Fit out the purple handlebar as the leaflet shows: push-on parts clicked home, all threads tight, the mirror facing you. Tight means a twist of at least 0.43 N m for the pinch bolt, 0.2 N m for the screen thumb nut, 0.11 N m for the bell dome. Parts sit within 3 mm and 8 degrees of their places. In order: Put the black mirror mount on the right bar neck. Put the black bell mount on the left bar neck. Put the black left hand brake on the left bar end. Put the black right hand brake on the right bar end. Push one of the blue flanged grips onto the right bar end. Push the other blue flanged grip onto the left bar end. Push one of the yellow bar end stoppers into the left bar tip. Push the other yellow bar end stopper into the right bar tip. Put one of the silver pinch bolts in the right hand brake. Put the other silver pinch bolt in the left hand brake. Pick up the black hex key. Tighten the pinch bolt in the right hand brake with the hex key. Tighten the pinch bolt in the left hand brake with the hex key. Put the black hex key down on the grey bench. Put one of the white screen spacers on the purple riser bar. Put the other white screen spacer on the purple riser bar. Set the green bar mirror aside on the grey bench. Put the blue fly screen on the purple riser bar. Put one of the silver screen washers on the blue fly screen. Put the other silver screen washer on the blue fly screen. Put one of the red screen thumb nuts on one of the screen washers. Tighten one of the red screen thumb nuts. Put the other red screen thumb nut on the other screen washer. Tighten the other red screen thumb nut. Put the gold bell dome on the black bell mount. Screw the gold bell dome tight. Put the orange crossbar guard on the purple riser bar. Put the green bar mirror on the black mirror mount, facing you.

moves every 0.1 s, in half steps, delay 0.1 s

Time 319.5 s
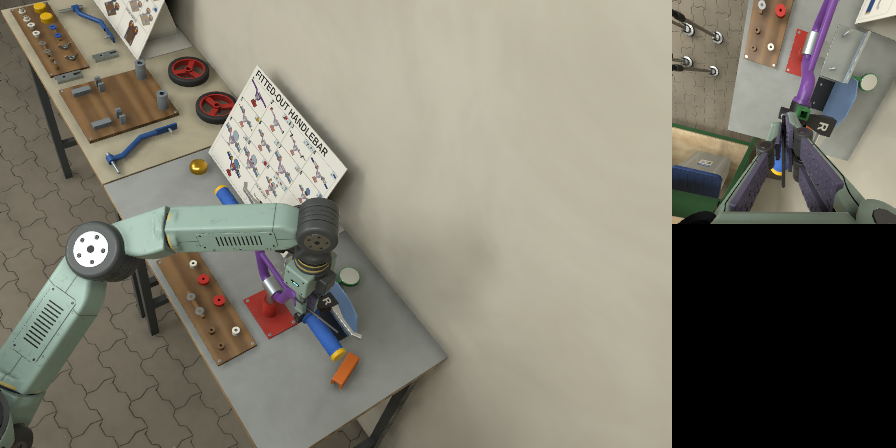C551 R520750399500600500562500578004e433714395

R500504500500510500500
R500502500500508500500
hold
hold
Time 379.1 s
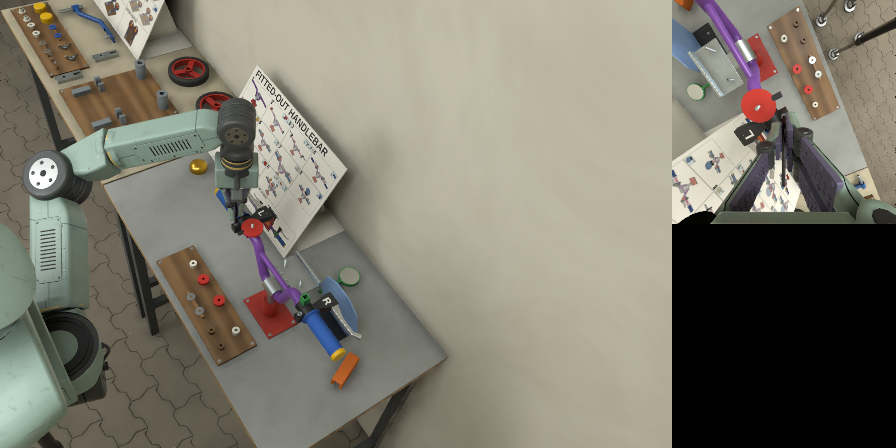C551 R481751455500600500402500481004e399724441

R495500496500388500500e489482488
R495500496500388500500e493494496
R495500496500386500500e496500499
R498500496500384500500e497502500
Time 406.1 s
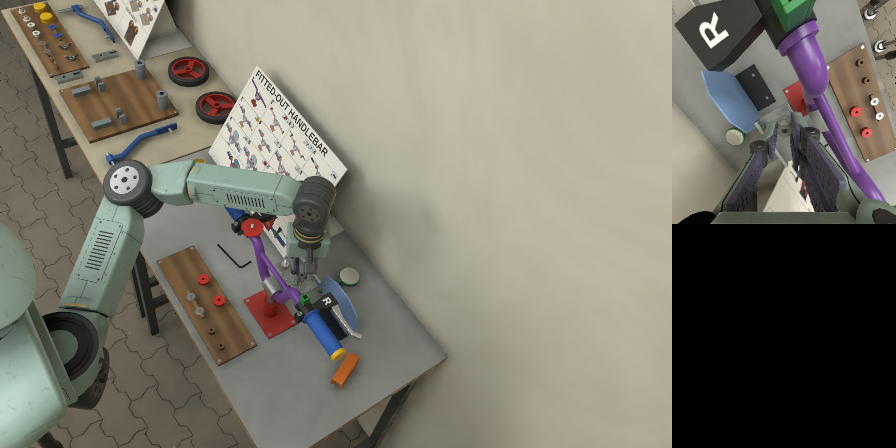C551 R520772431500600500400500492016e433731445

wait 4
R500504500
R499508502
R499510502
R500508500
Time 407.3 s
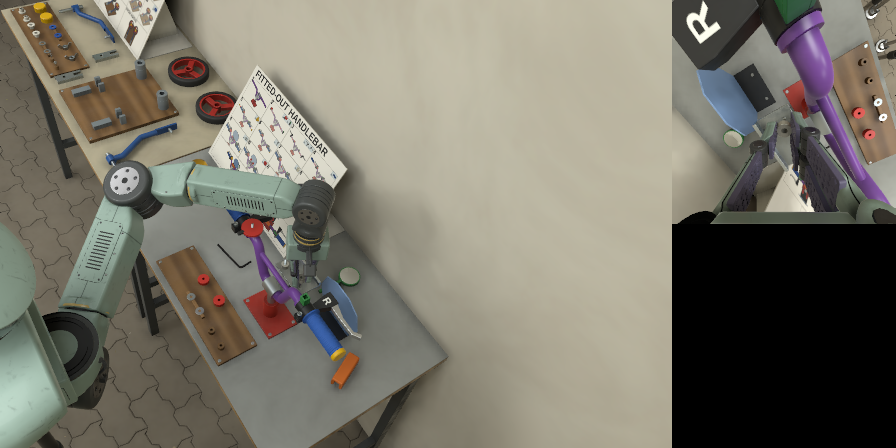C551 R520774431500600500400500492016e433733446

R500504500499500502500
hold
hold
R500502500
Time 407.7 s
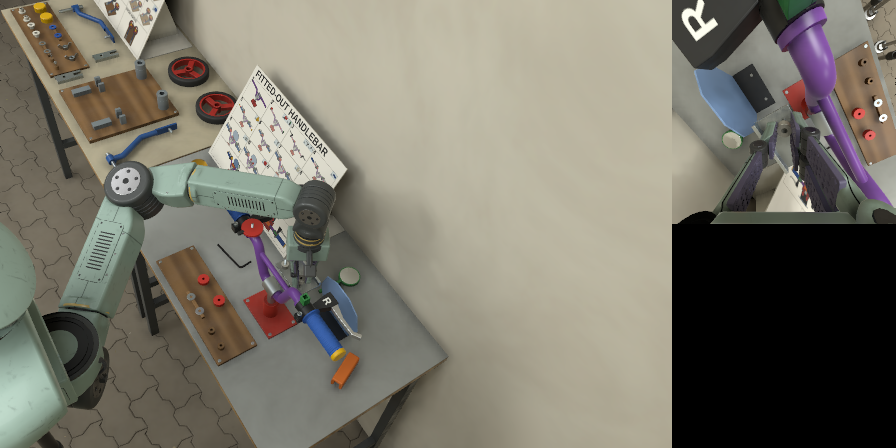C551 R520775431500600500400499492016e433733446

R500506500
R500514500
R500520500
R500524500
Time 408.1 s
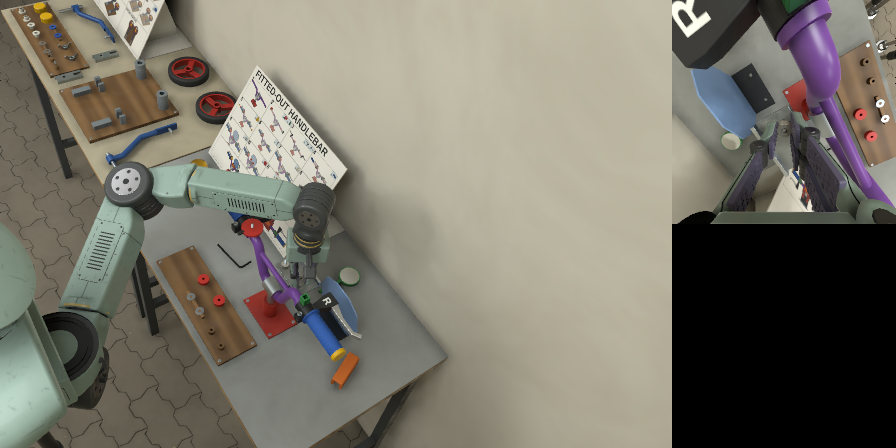C551 R520777431499600500400499492016e433734446

R500522500
R500516500
R500508500
R500504500
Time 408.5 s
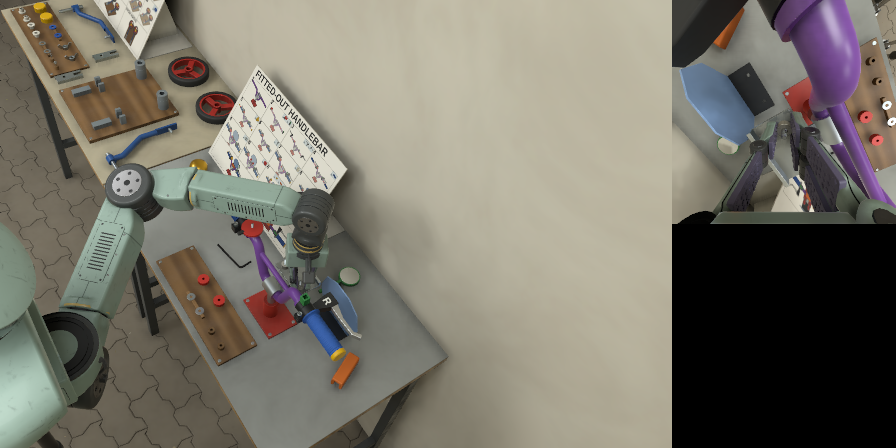C551 R520781431500600500400500492016e433736447

hold
hold
R500502500500500500510
hold
hold
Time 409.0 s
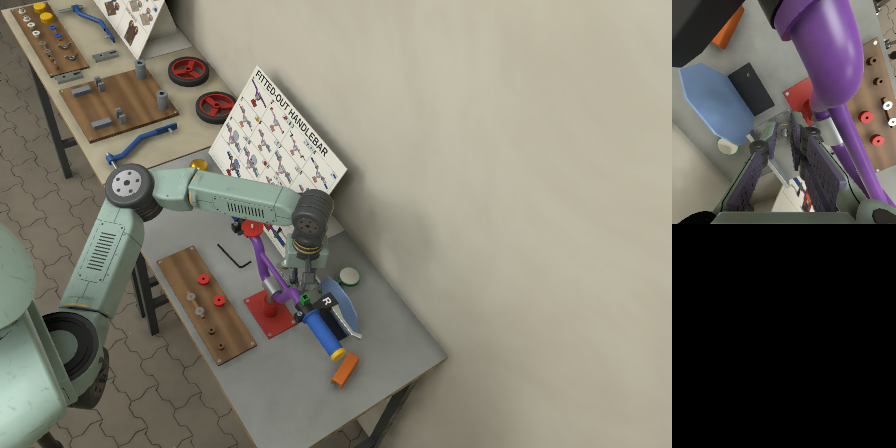C551 R520781431500600500400500492017e433736447

hold
R500490500
R500476500
R500466500
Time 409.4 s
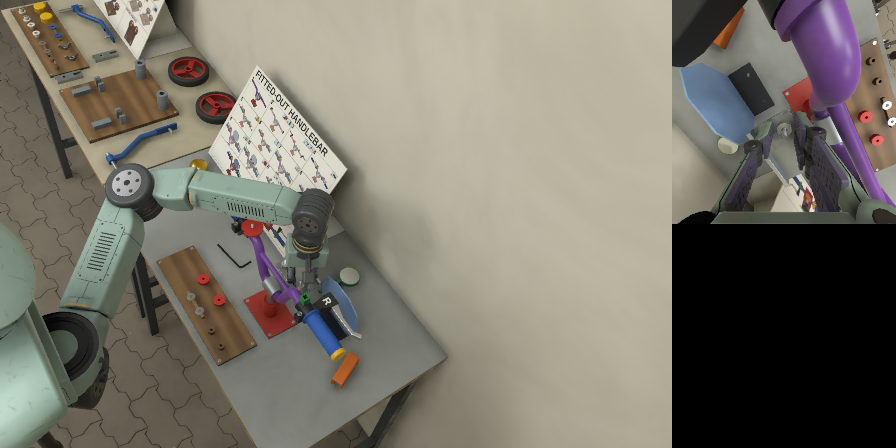C551 R520780431500600500400500492026e433736447

R500464500
R500466500
R500464500
R500472500
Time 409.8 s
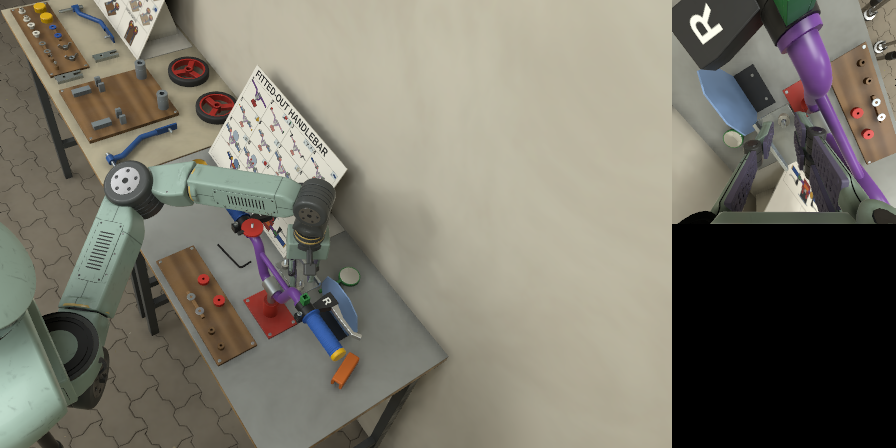C551 R520773431500600500400500492026e433733446

R500486500
hold
hold
R517500507497470497540
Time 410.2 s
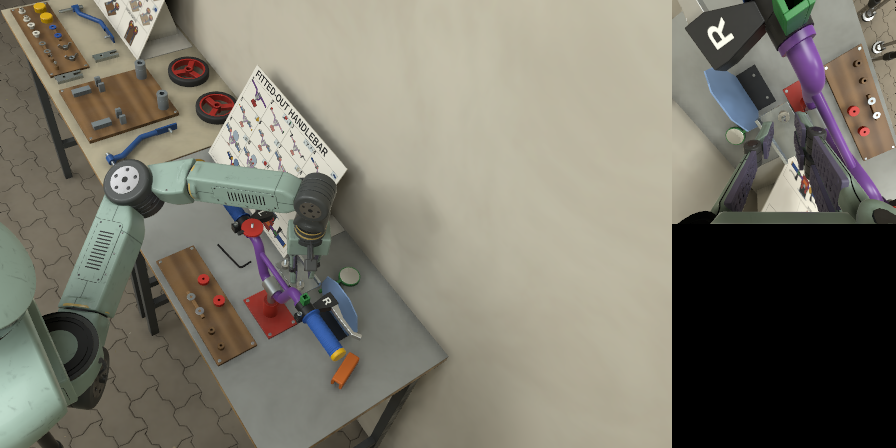C551 R520770431500600500400500492026e434731445

R535498515495442496540
R544496517493426496540
R542498516493422496540
R541498517491418498534
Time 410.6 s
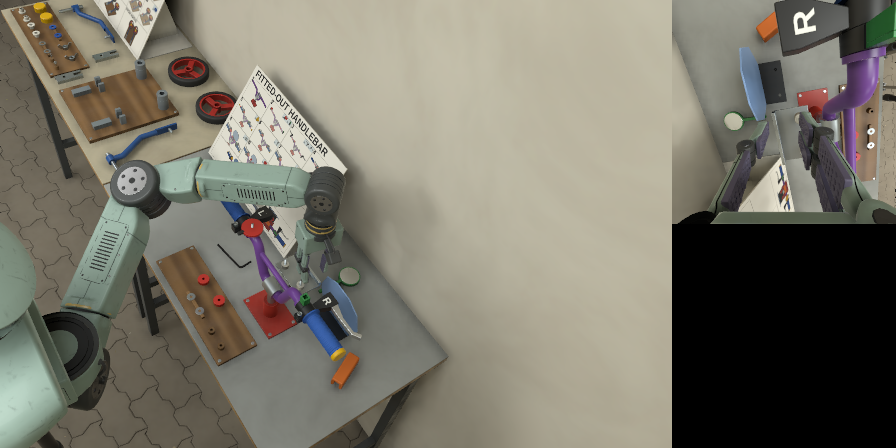C551 R527769434503600496412500452042e437729444

R539500516491418498500
R536504513493420499500
R535508512492418501500
R533512511489418501500
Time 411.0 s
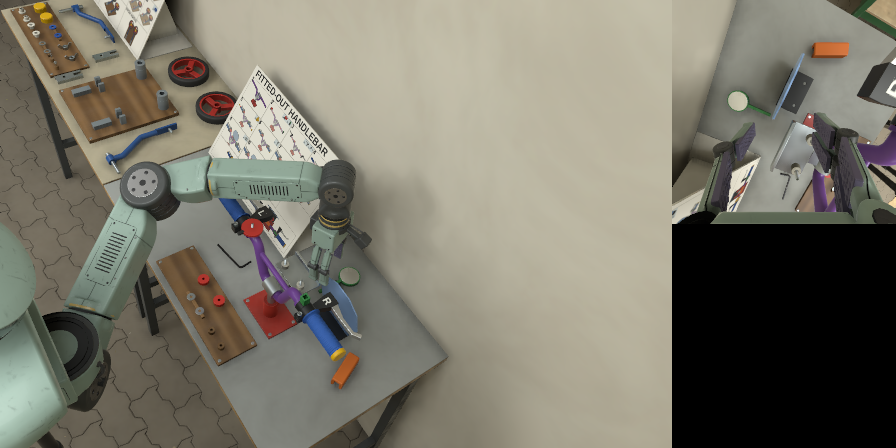C551 R535770437507600493455496411072e442728442

R533514511489418501500
R530516508490418502500e518514500
R527516505492424503500e516516500
R517512505493452502500
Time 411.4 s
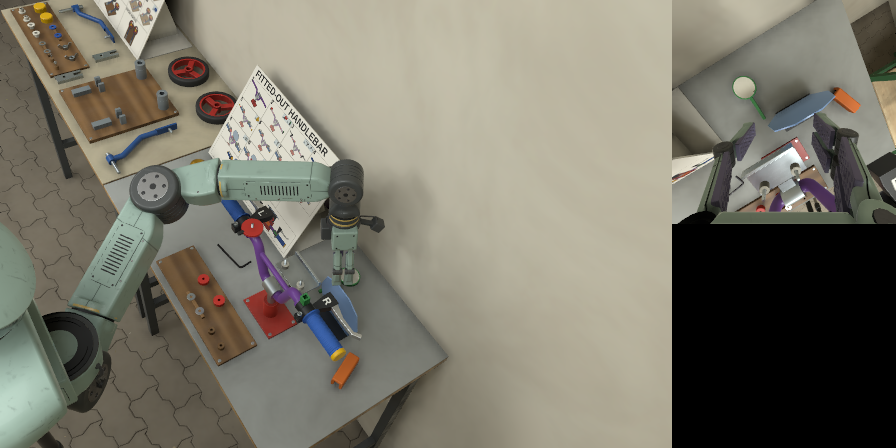C551 R542773439510599490514488402072e446728441

R506504502497482500500
R500500500
hold
hold
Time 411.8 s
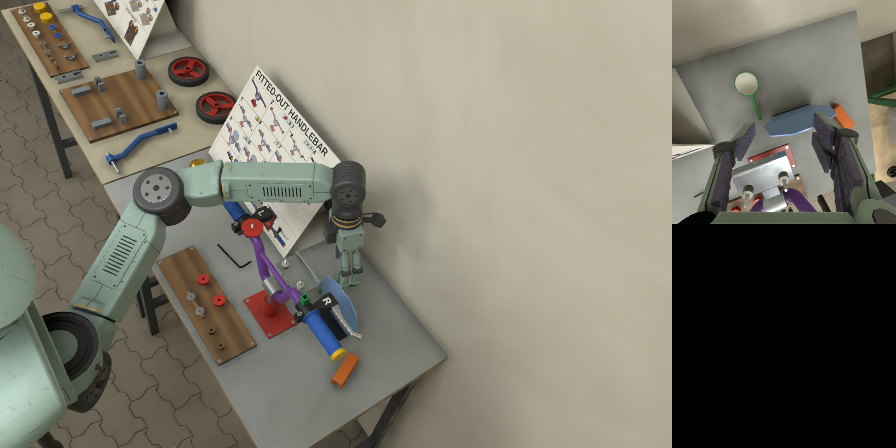C551 R544774439511599489528486405072e448730441

B499505500
B499513500
B498523500
B498531500
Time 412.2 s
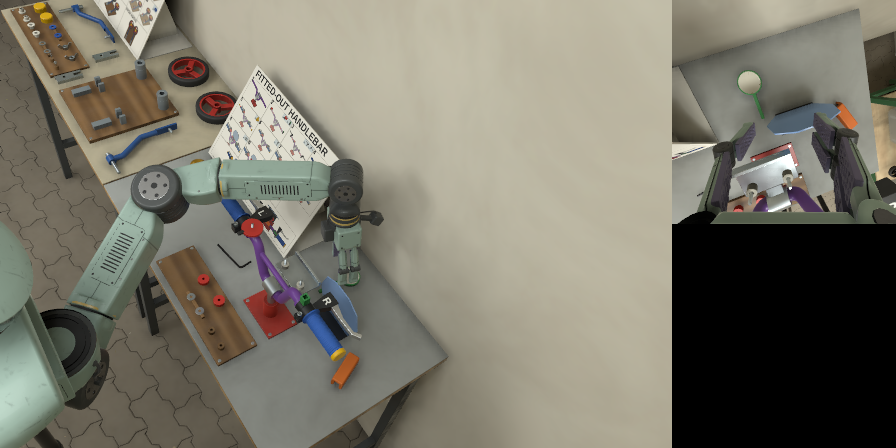C551 R541774442511599489528487405072e446729442

B498534500
B498534500
B498532500
B498527499
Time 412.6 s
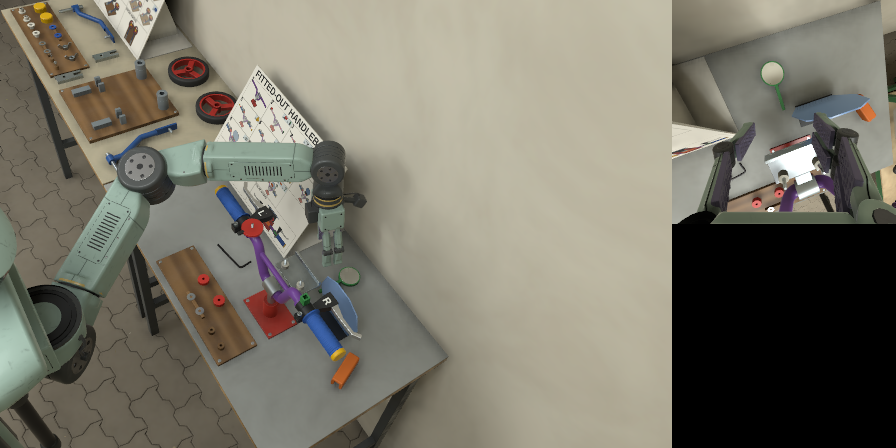C551 R532774453511599489528486405072e438729453

B499518500
B499508500
hold
hold
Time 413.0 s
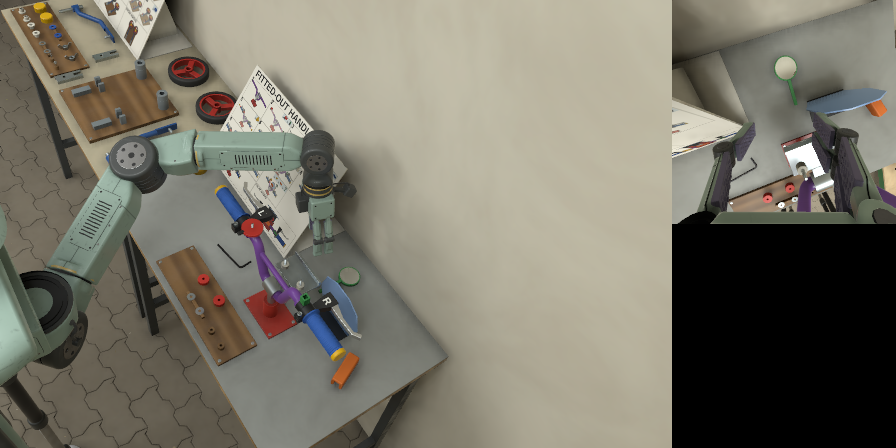C551 R528774458511599489528486405072e432730460

hold
hold
hold
R511510502495464503500
R523522504490426505500
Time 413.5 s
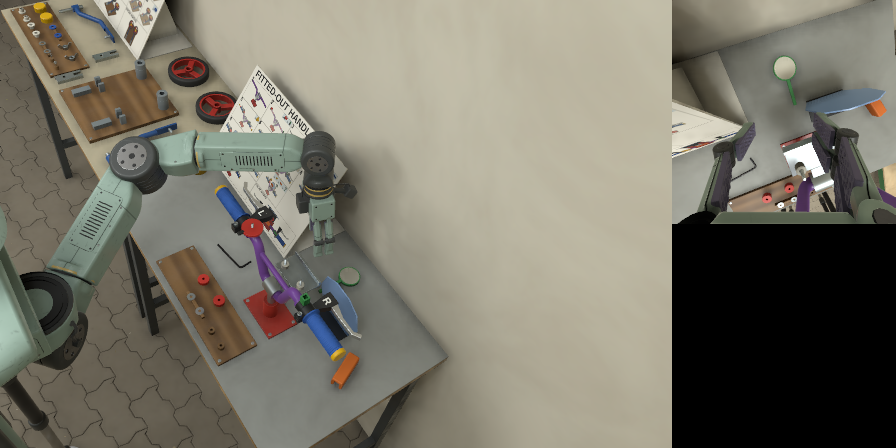C551 R528774458511599489528486405072e433730459

R527528505488410508500
R524526503488412508500
R524526503489410506500
R524528503489410506500
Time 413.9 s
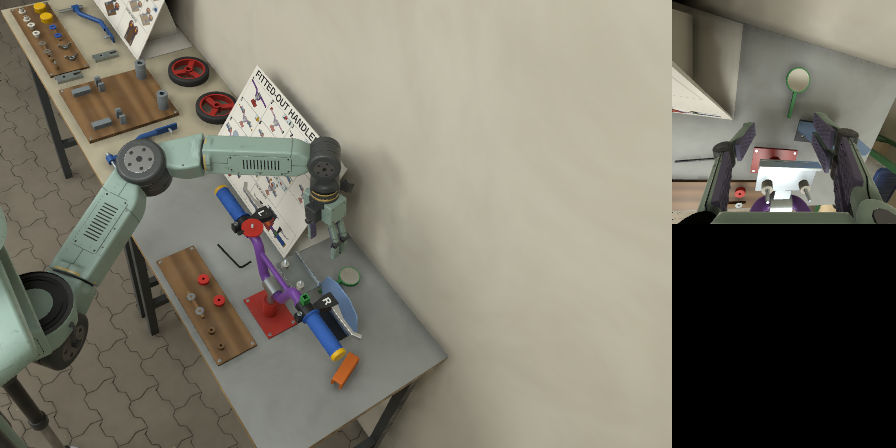C551 R533779459513598488577483438072e436729458

R526530501488410508500
R527530503488410508500
R529528504489410506500
R528528501489410506500
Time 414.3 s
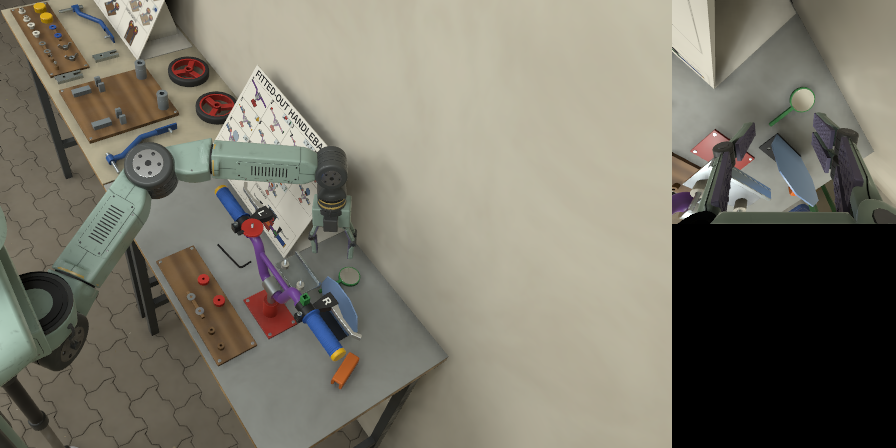C551 R539785460515598489599485501072e440729456

R530530500489410506500
R531532498489410506500
R533534499491412508500
R533536499490414505500
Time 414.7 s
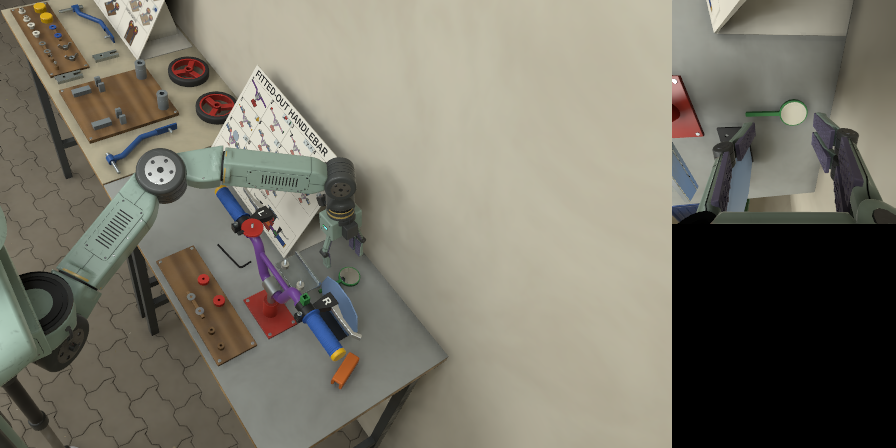C551 R544791460516598491582492556072e446730453

R528536498493434502500
R520536499496454502500
R511526499499474502500
R506514500499486502500
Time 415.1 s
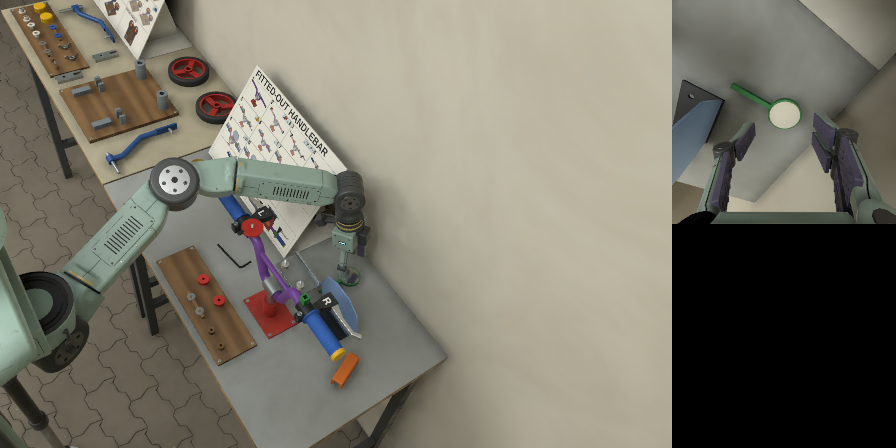C551 R551800459516598494538499593072e452732450

R501504498498494499500
hold
R500500500500500500500
hold
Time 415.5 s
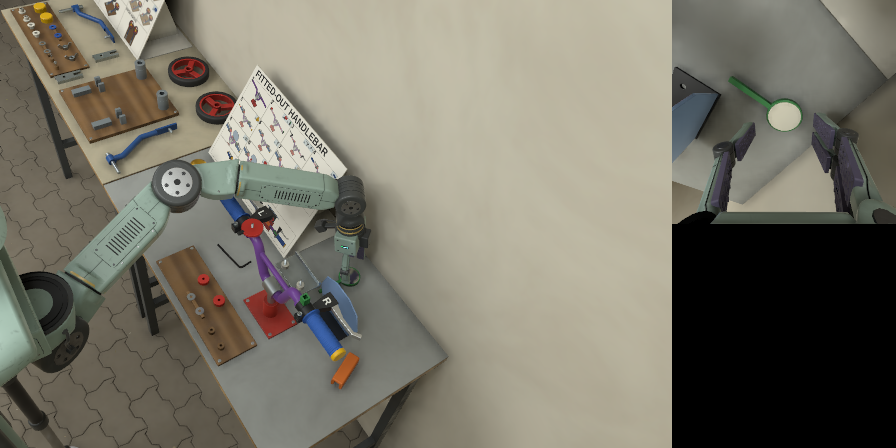C551 R552802459517598494531500595072e452732450

hold
hold
hold
R503514500
R507528498
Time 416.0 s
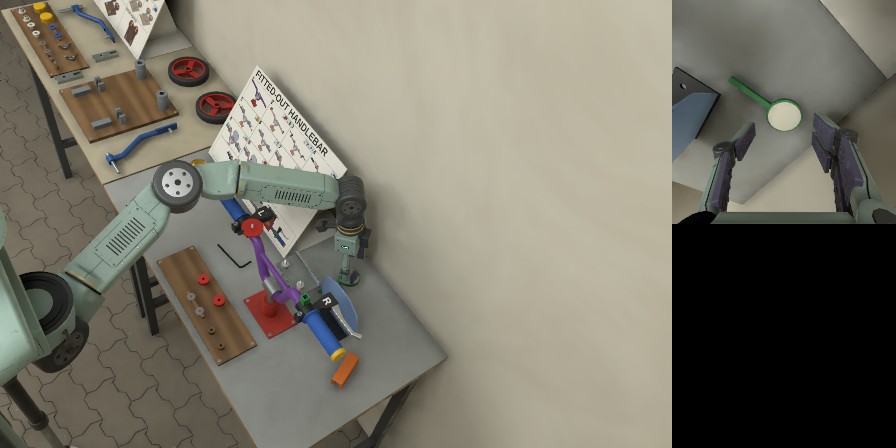C551 R552802459516598494531500595072e453733450

R508534497
R507532498
R504524501
R503516500
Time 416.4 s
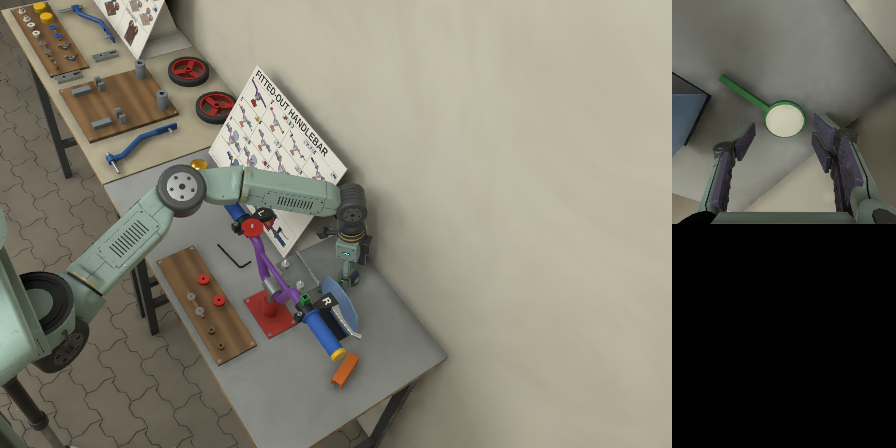C551 R553808459516599494531500595072e455736450

R503508500
hold
hold
hold
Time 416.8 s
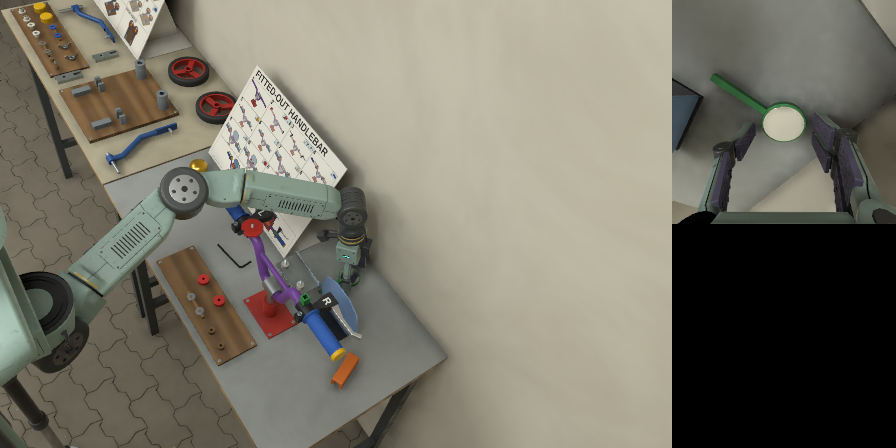C551 R554810459516598494531500595072e455737450

R500500500500500500460
R500500500500500500460
R500500500500500500460
R500500500500500500460
R500500500500500500460
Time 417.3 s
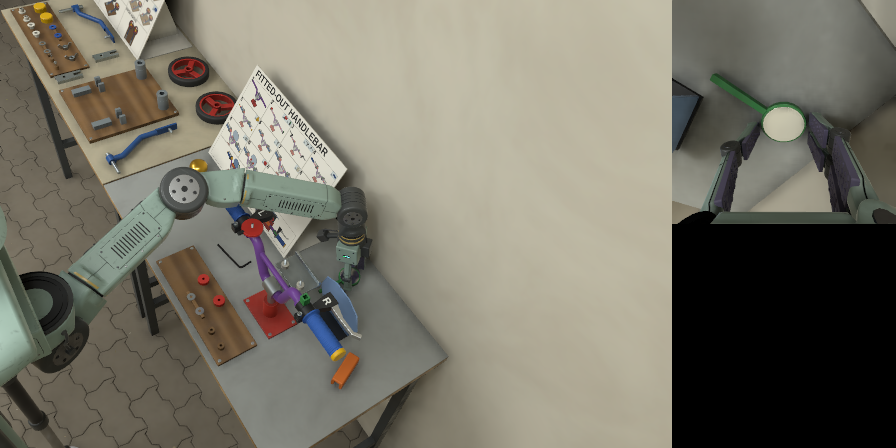C551 R554810459516598494531500595062e455737450

R500500500500500500490
R500500500500500500490
R500500500500500500490
hold
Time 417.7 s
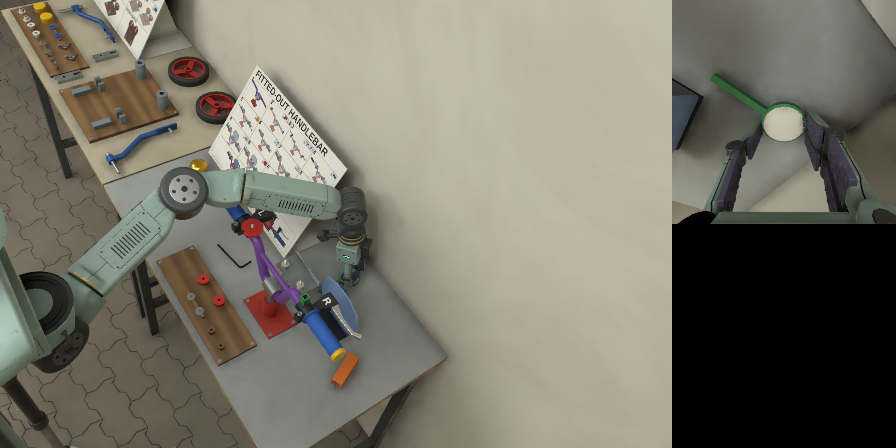C551 R554810459516598494531500595054e455737450

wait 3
R498468499501502498500
R496434499501506496500
R490402496498514490500
R483386493496522486500
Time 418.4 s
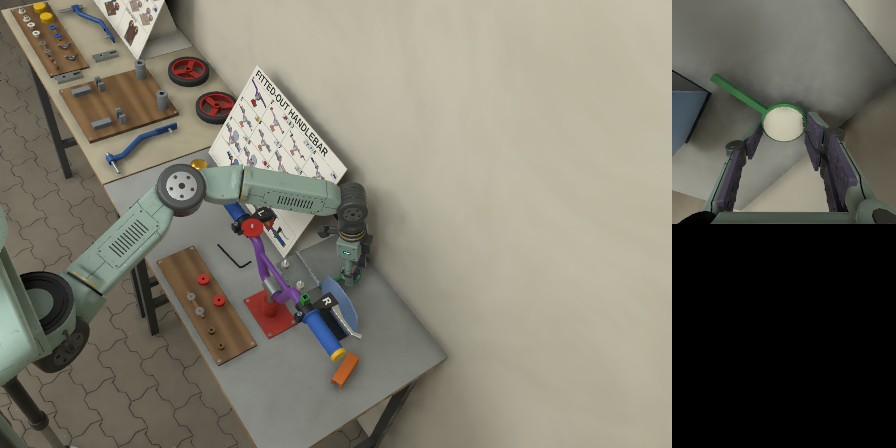C551 R554804459518598495533499594054e454734450

R480378490498526485500e448458513
R480374490497530482500e449476519
R480376490499532480500e453496523
R478380489502532480500e462508522
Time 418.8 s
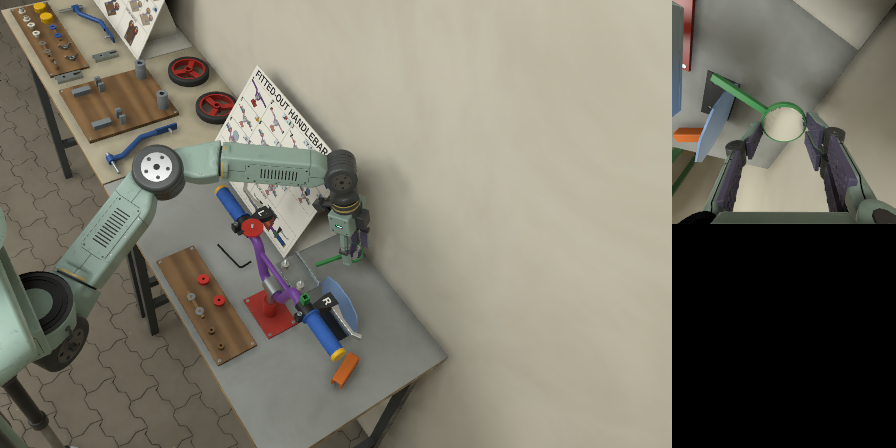C551 R550778457528595489549495587054e443725453

R474380478503534481500e470512519
R471386466505536483500e474500512
R464402447506536484500e474500512
R457420425506536487500e472502510
